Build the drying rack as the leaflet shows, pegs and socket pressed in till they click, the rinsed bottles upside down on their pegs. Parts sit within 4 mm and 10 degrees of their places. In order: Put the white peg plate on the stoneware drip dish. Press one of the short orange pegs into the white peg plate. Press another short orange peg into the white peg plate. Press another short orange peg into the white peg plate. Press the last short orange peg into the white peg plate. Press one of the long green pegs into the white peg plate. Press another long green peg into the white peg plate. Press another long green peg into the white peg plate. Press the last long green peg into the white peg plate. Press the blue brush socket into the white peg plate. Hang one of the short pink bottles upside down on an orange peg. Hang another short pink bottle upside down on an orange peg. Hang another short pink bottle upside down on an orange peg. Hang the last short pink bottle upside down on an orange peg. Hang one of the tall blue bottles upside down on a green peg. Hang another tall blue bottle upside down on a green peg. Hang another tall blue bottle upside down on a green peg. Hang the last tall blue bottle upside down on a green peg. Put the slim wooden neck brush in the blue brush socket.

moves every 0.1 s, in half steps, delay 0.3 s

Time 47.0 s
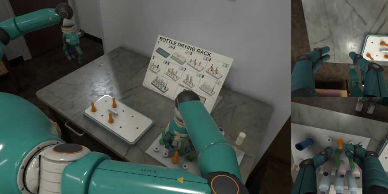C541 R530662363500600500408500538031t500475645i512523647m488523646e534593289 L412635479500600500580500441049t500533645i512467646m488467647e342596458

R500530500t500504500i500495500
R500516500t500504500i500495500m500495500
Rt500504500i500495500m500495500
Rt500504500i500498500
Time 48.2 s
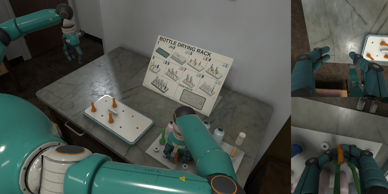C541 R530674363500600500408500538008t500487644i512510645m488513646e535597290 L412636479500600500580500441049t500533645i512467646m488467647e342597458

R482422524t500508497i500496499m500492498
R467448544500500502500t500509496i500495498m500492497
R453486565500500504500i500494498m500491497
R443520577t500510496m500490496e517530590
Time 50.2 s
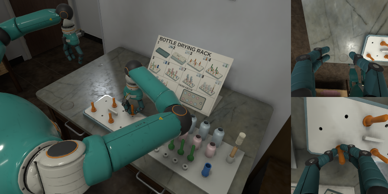C541 R485669421497600501408497538006t500487644i512509646m488513646e523614355 L412636479500600500580500441049t500533645i512467646m488467647e342596458

R498524500
R500522500
R502524498t500509496i500493497
R502528498
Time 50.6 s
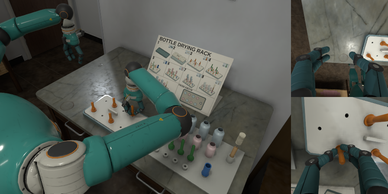C541 R485671422497600502408497538006t500487644i512509646m488513646e523615355 L412636479500600500580500441049t500533645i512467646m488467647e342596458

R502526498
hold
hold
R504512498t500505498i500497499m500496499
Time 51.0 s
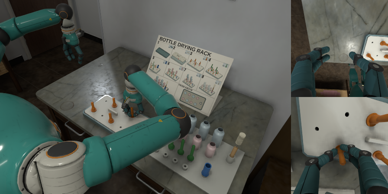C541 R485674422498600503407497538006t500488644i512509645m488512646e523617355 L412635478500600500580500441049t500533645i512467646m488467647e342596458

R504508498t500501500i500500501m500499500
R502506498t500498500i500502500m500501500
R502496498t500497500i500503500m500503500
R502460500t500496500i500504500m500504500
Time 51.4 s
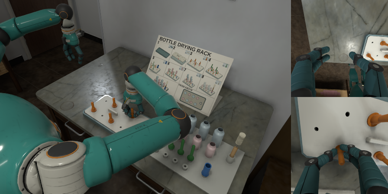C541 R485675422497600503407496538006t500487644i512509645m488512646e523617355 L412636478500600500580500441049t500533645i512467646m488467647e342596458

R504420498t500492500i500511500m500508500
R518408482500494500500t500488501i500517501m500513501
R534420464500488500500t500489501
R553446443500482498500e535464440
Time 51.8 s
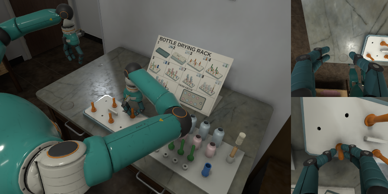C541 R485666422498600502408497538016t500482644i512513645m488517646e524613355 L412636479500600500580500441049t500533645i512467646m488467647e342596458

R567472429498476498500e539472421
R573484423498474498500
R573486421498474498500t500499500
R573486419498474498500
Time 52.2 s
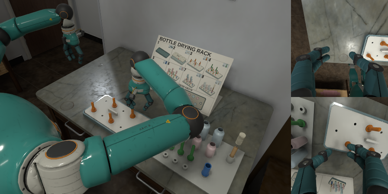C541 R496654410499600502403498525039t500472645i512528646m488528647e531605342 L412636479500600500580500441049t500533645i512467646m488467647e342596458

R569488423498474498500
R561504435498478498500
R545520451498482498500
R526516472
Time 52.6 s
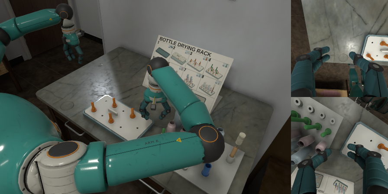C541 R512651393500600501400500506040t500471645i512528646m488528647e537602322 L412636479500600500580500441049t500533645i512467646m488467647e342596458

R508504492500498500500
hold
hold
R502526500t500504500i500497500m500495500
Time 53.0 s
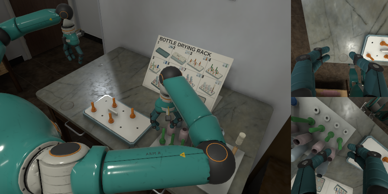C541 R519654386500600500400500497040t500471645i512528646m488528647e537601313 L412636479500600500580500441049t500533645i512467646m488467647e342596458

R504550502t500505500i500496500
R502560502m500495500e500518502
R500558500t500505500i500496500m500495500
R500558498t500505500i500496500m500495500
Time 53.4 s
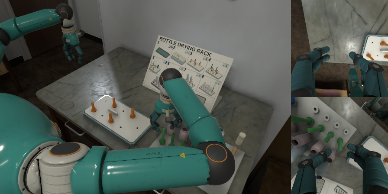C541 R519659386500600500400500497035t500473645i512526646m488525647e538604313 L412636479500600500580500441049t500533645i512467646m488467647e342596458

R500556498i500496500m500495500
R500544500t500505500i500496500m500495499
R500530500t500504501i500496501m500495500
R500516500t500504500i500496500m500495500
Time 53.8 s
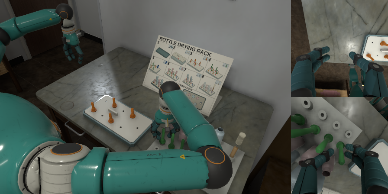C541 R519670386500600500400500497025t500478645i512522646m488520647e537607313 L412636479500600500580500441049t500533645i512467646m488467647e342596458

Rt500505500i500496500m500496500
Rt500506500i500495500m500495500
Rt500505500i500495500m500495500
Rt500501500i500495500m500499500
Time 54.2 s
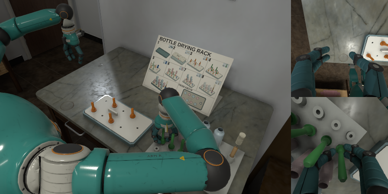C541 R519675386500600500400500497015t500484646i512517646m488515647e537610314 L412636479500600500580500441049t500533645i512467646m488467647e342596458

Rt500499499i500495500m500500499
R502494500i500495500
R502456500t500506498i500498499m500495499
R500412502t500511497i500496498m500492498
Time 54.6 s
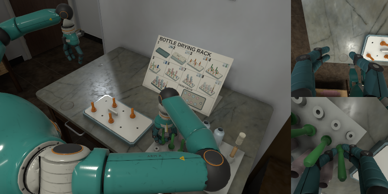C541 R519675386500600501400500497010t500486646i512513647m488514647e537610313 L412636479500600500580500441049t500533645i512467646m488467647e342596458

R498392502
R494394504t500510496i500495497m500492497
R478414520t500510496i500493497m500490497e496464532
R457438541498500502500t500511495i500492496m500489496
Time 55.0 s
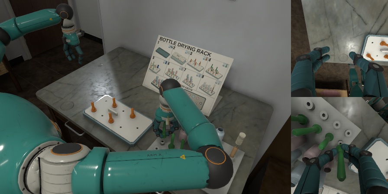C541 R519663386500600500400500498008t500488645i512512647m488513647e538606313 L412636479500600500580500441049t500533645i512467646m488467647e342596458

R437470559t500509496i500493497m500490496
R427496569500500502500t500508497i500495498m500492497
R423508573
R421510573500500502500
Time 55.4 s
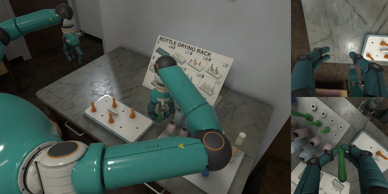C541 R512646392500600500400500498007t500488645i512511646m488513647e537599320 L412636478500600500580500441049t500533645i512467646m488467647e342596458

R421510573
R421508573e459504587
R421508573e453500585
R421508571500500502500e447502581
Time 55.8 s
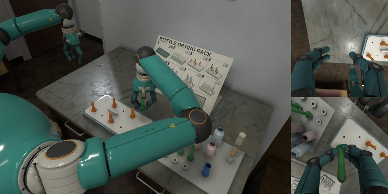C541 R493647410499600500400499498007t500488645i512511646m488513647e530603345 L412636479500600500580500441049t500533645i512467646m488467647e342596458

R423508571m500491496
R423508573502500502500m500491497
R423510571
R423508571t500510496i500494498m500490496
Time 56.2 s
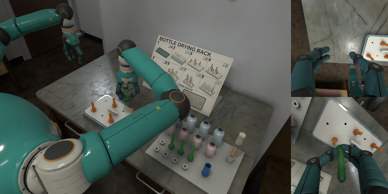C541 R478649424498600499400498498007t500488645i512511646m488513647e521603360 L412635479500600500580500441049t500533645i512467646m488467647e342596458

R423508571m500489496
R425516567500500502500t500511495i500493497
R445544549
R468572528e464530516
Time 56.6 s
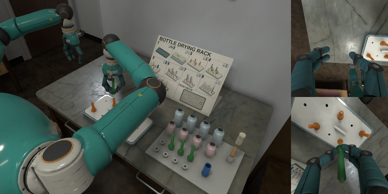C541 R458651442497600500400497498007t500488645i512511646m488513647e500604379 L412636479500600500580500441049t500533645i512467646m488467647e342596458

R488578512
R498568502
R500542500t500509496i500494498m500490496
Rt500507497i500496498m500491496
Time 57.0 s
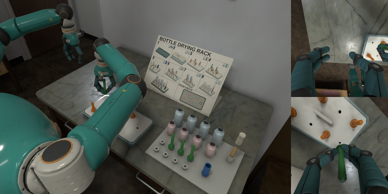C541 R450664449497600499400497498006t500488645i512511646m488513647e489609385 L412636479500600500580500441049t500533645i512467646m488467647e342596458

hold
Rm500491497
R500502500i500496499
R500508500502500498500
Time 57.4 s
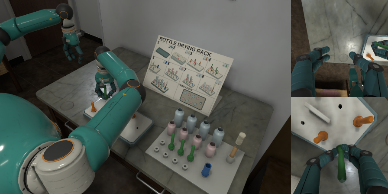C541 R450669449497600500400497498007t500488645i512511646m488513647e489613384 L412636479500600500580500441049t500533645i512467646m488467647e342596458

R502516500
R500522498502500498500
R498522498
R500524498
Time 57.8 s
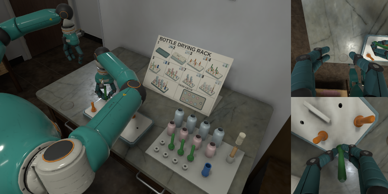C541 R450671449497600501400497497007t500488645i512512646m488513647e489613384 L412636479500600500580500441049t500533645i512467646m488467647e342596458

R500526498t500509497i500495498m500490496
R500522498t500510496i500494497
R502520498t500511496i500493498m500489496
hold
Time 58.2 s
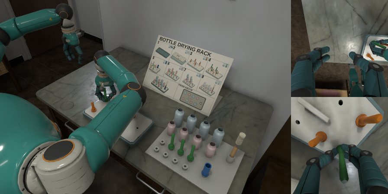C541 R449674449498600502400498497006t500488645i512511646m488513647e489615384 L412635478500600500580500441049t500533645i512467646m488467647e342596458

hold
R502510500t500505498i500497499m500495498
R502508500t500499500i500500499m500499500
R500504500t500498500i500502500m500501500
R500496500t500497500i500503500m500503500
R502468500t500497500i500504500m500505500
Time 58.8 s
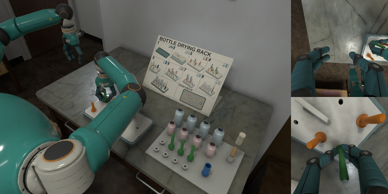C541 R450675449498600502400498497006t500488645i512511646m488513646e489616384 L412636478500600500580500441049t500533645i512467646m488467647e342596458

R502432500t500492500i500509500m500509500
R500408500t500486500i500514500m500514500e504446502
R504406496i500512501m500511500e504442502
R524420480t500492500i500508501
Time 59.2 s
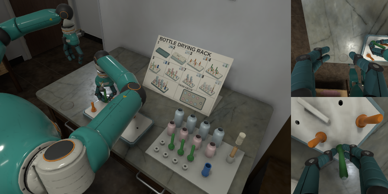C541 R450670449498600501400498498014t500484645i512515646m488517646e490612384 L412636479500600500580500441049t500533645i512467646m488467647e342596458

R545442459m500502500
R563468443
R573490435i500501500
R575500433
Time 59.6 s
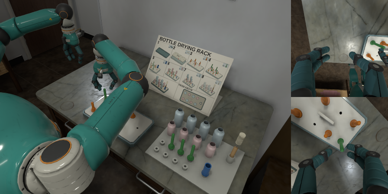C541 R452653447498600502400498497038t500472645i512527646m488528646e493603383 L412635479500600500580500441049t500533645i512467646m488467647e342596458

R575502433e573500435
R575502433
R575500431498500498500
R573500433
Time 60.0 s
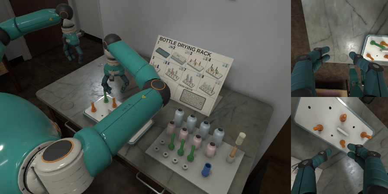C541 R467649433498600502400498498040t500471645i512528647m488528646e510604371 L412636479500600500580500441049t500533645i512467646m488467647e342596458

R575502433
R575500431
R575500431
R575502433e533488414
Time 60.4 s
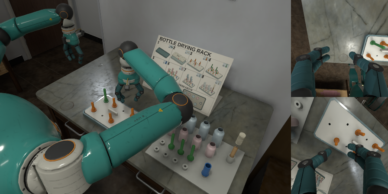C541 R484649418499600501400499498040t500471645i512528647m488528646e524604355 L412635479500600500580500441049t500533645i512467646m488467647e342596458

R575502433498500498500
R575500433
R575500431
R575500431
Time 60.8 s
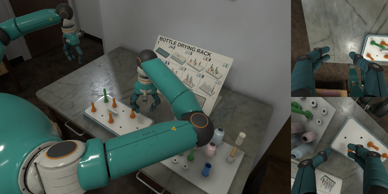C541 R503649402499600501400499498040t500471645i512528647m488528646e535602331 L412635479500600500580500441049t500533645i512467646m488467647e342596458

R573504433500500498500
R561516445
R545526459
R526520478
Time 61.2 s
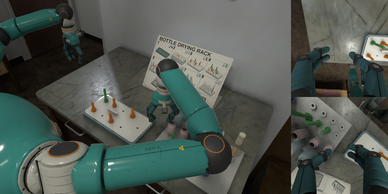C541 R518649388499600500400499498040t500471645i512528647m488528646e537600316 L412636479500600500580500441049t500533645i512467646m488467647e342596458

hold
R500500500
hold
R500504500t500504500i500496500m500496500
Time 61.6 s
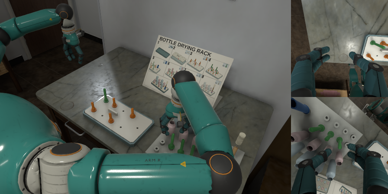C541 R528653379499600500400500498040t500471645i512528647m488528646e537599305 L412636479500600500580500441049t500533645i512467646m488467647e342596458

R502524502t500505500i500495500e500500504
R502548502t500505500i500495500m500496500
R500558502t500505500i500495500m500496500
R500558500t500505500i500495500m500496500
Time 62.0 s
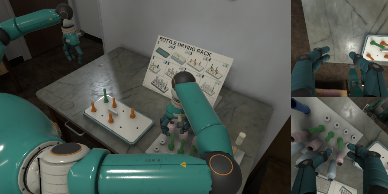C541 R528654379500600500400500498037t500473645i512527647m488527646e537599305 L412636479500600500580500441049t500533645i512467646m488467647e342596458

R500558498500500498500t500505500i500495500m500496500
R500556498t500505500i500495500m500496500
R500546500t500505500i500495500m500496500
R500530500500500500500t500505500i500495500m500496500
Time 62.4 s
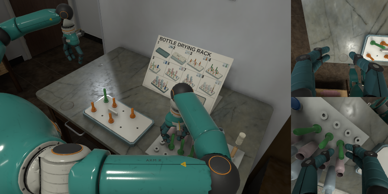C541 R528668379500600500400500498024t500480645i512520647m488522646e537604305 L412636479500600500580500441049t500533645i512467646m488467647e342596458

R500514498t500505500i500495500m500496500
Rt500505500i500495500m500496500
Rt500505500i500495500m500496500
Rt500499500i500495500m500499500
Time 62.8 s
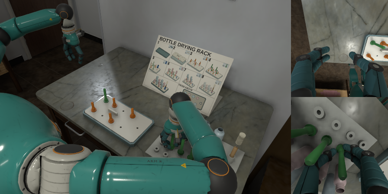C541 R528676379500600500400500498013t500485645i512514647m488517646e537607306 L412636479500600500580500441049t500533645i512467646m488467647e342596458

Rt500502499i500498499m500499500
Rt500507497i500495498m500495498
R502494502t500510496m500494498
R500456502i500495498
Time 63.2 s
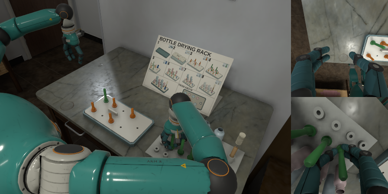C541 R528675379500600500400500498010t500486646i512512647m488516647e537607306 L412636479500600500580500441049t500533645i512467646m488467647e342596458

R500414502i500495498m500493498
R500396502t500508497i500494498
R494400502m500492497
R476412514500498502500t500510496i500493497m500491496e498466520
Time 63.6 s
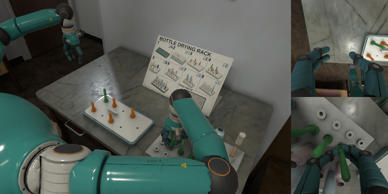C541 R528669380500600500400500498007t500489645i512511647m488516647e537605306 L412636479500600500580500441049t500533645i512467646m488467647e342596458

R452434529t500511495i500493497m500490496e500482536
R431468541498496502500e501500558
R415496549498496502500
R409506551500496502500
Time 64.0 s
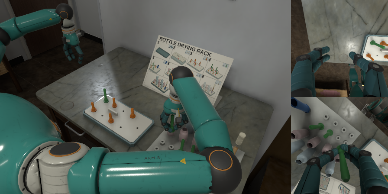C541 R523647382500600501400500497006t500489645i512510646m488515646e537597309 L412636478500600500580500441049t500533645i512467646m488467647e342596458

R411510551500496502500
R409508551500496502500
R409508551500496502500
R409508551500494502500
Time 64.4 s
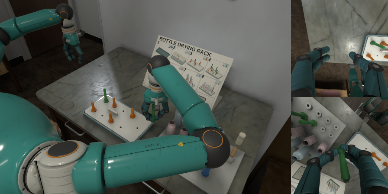C541 R506647392499600500400499494006t500489645i512510646m488515646e537599321 L412636479500600500580500441049t500533645i512467646m488467647e342596458

R411508551500494502500e467506584
R409506551500496502500e461502583
R409506551500496502500e453506583
R409508551500496502500e449506579
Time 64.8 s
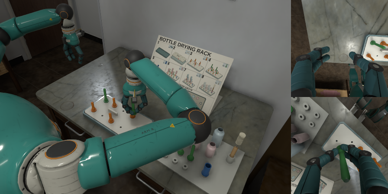C541 R483649404499600500401499489006t500489645i512510646m488515646e529603346 L412636479500600500580500441049t500533645i512467646m488467647e342596458

R409510551500496502500
R411510551502494502500
R417516547502494502500
R438544535
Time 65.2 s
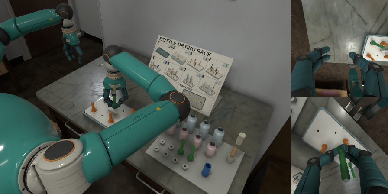C541 R463650415498600499401498486006t500489645i512510646m488515646e517604364 L412636479500600500580500441049t500533645i512467646m488467647e342596458

R464570518
R486578506
R498568500
R500540500
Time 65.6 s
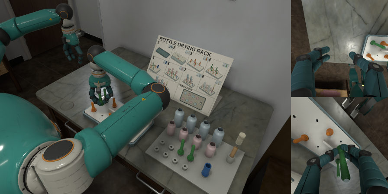C541 R450657423497600499401497484006t500489645i512510646m488515646e508607373 L412636479500600500580500441049t500533645i512467646m488467647e342596458

R500512500
hold
hold
R502510500
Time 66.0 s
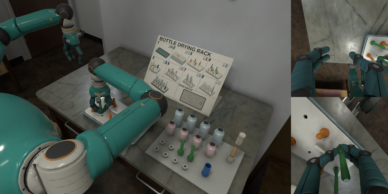C541 R449669423497600500401497484006t500489645i512510646m488515646e507615373 L412636479500600500580500441049t500533645i512467646m488467647e342596458

R502520498500500498500
R502524498
R502524498e500504500
R500524500
R500526500
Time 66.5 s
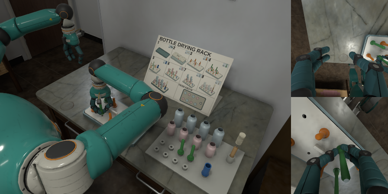C541 R449671423497600500401497484006t500489645i512510646m488515646e507616373 L412636479500600500580500441049t500533645i512467646m488467647e342596458

R502524500
hold
hold
R502512500t500505498i500496499m500496499
